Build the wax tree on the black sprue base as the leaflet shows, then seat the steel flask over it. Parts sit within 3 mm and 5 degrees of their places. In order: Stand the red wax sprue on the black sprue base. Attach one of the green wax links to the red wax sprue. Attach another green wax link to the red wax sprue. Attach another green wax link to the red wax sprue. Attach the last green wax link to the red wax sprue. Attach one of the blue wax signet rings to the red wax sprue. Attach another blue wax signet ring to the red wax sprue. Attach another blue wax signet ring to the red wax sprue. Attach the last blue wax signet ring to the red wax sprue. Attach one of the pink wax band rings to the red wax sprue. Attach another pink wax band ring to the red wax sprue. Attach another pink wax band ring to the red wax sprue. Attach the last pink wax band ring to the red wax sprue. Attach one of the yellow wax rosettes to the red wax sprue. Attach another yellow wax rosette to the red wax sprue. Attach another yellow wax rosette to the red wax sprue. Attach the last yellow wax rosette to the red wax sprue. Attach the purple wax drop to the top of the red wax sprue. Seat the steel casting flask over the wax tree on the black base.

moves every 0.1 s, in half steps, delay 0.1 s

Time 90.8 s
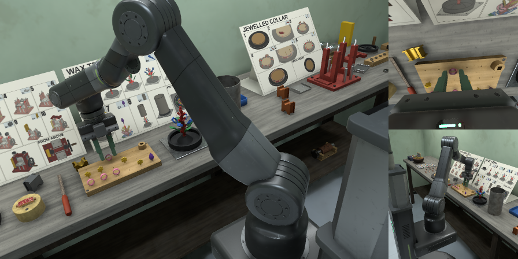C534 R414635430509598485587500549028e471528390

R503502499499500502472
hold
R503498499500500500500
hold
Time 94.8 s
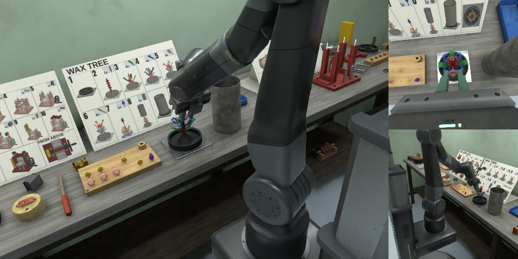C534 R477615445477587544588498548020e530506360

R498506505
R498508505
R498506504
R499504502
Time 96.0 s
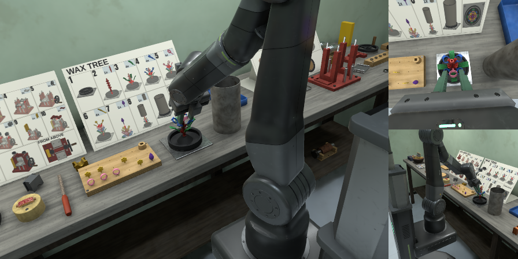C534 R477617447477586545588499548028e528506363

R507474479
R493476468496502498500
R466490463491504496500
R437506456482504492500
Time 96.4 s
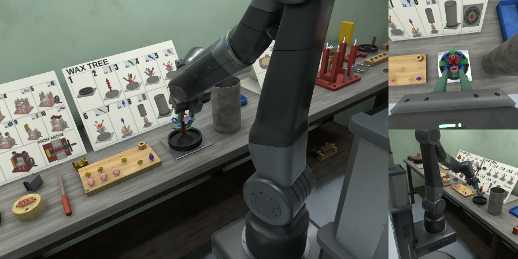C534 R477613443477587544588499548028e533506358

R416518449473506488500
R402524445467508485500
R397526442464510484500
R395526441461510485500
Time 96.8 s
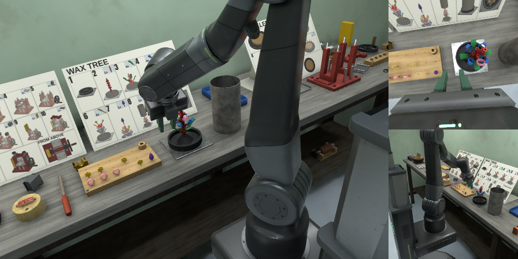C534 R460616432487595529590499544028e523507365

R396526440459510484500
R397528440460508486500
R400528444464508488500
R414526452469508490500
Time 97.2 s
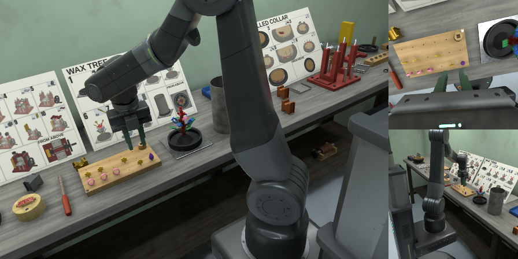C534 R438622420500600503593499537028e501511374

R434526461476506494500
R462530478484504497500
R484532491491502500500
R498522499
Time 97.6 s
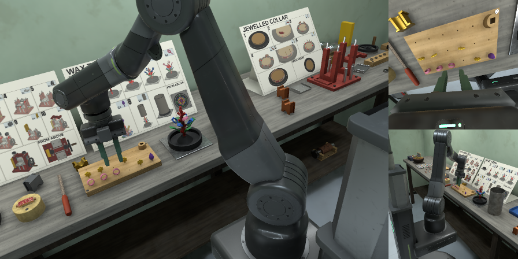C534 R424628411506599485594499533028e485517378

R503508499
hold
R503498499500500500500
R503500499
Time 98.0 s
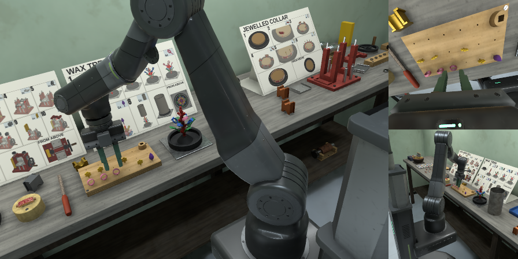C534 R423631411505599484594500533028e483518379

R502512501
R502524501498500499500
R503526499
R503522499
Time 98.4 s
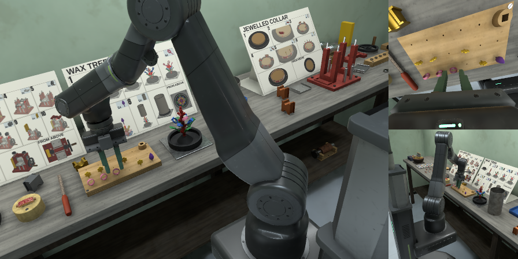C534 R423634411506598483594500533028e481519380

R503512499
R502502501502500501472
hold
R503498499
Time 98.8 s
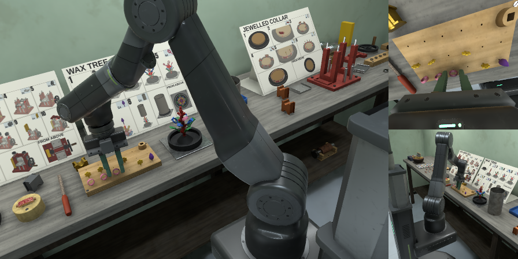C534 R423637411506598484594500533028e480520381

hold
R503496499
R503482499
R505466502500502500500
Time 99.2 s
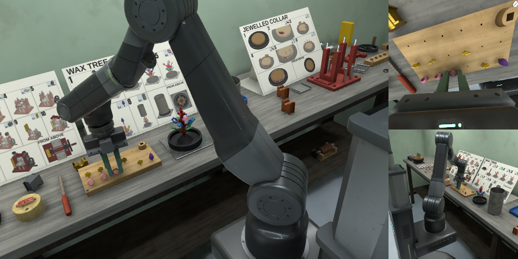C534 R423636411506598484594500533020e480520380

R517456510504510502500
R533458524509520504500
R550460536518536504500
R563464546525550503500
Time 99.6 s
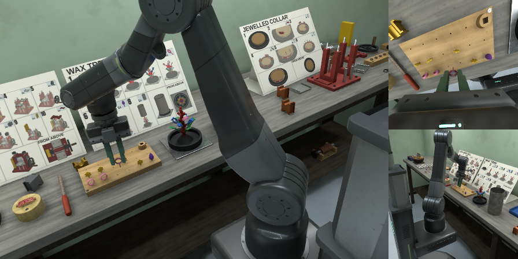C534 R428628415503599488597500522020e487517379

R564466547530556502500
R560468547531560499500
R556470545531560494500
R554474546530560492500
